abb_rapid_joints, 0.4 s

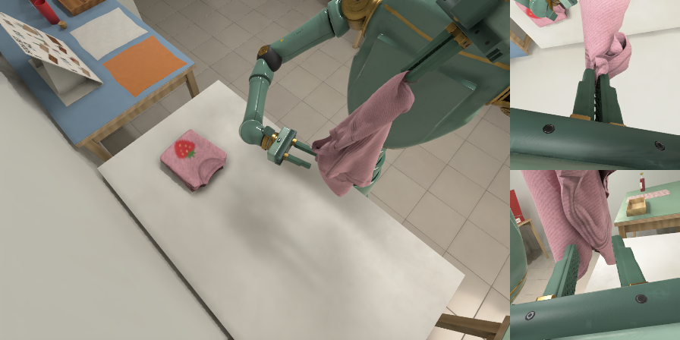R joints 50 39 -60 83 -51 81 -119, 435 -67 279, -25 97 4, 97 25 -2, 38. L joints 144 24 -83 95 -99 105 -165, 391 24 647, 48 -28 -83, 51 86 0, 4. Torso joints 400. Base. Camera 786 67 948, -28 -31 -91, -71 71 -2
T_ROB_R: MoveAbsJ [50.5,39.1,-60.4,83.2,-50.9,80.9,-118.5], vmax, fine, tool0;
T_ROB_R: g_MoveTo 37.8;
T_ROB_L: MoveAbsJ [143.6,24.1,-83.3,95.1,-99.3,105.2,-164.7], vmax, fine, tool0;
T_ROB_L: g_MoveTo 3.7;
Set_torso [400.5];
Set_base [0.0,0.0,0.0];

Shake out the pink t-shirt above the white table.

T_ROB_R: MoveAbsJ [48.6,39.3,-59.2,86.3,-49.8,74.1,-115.3], vmax, fine, tool0;
T_ROB_R: g_MoveTo 40.8;
T_ROB_L: MoveAbsJ [143.6,24.2,-83.3,95.1,-99.2,105.1,-164.8], vmax, fine, tool0;
T_ROB_L: g_MoveTo 0.6;
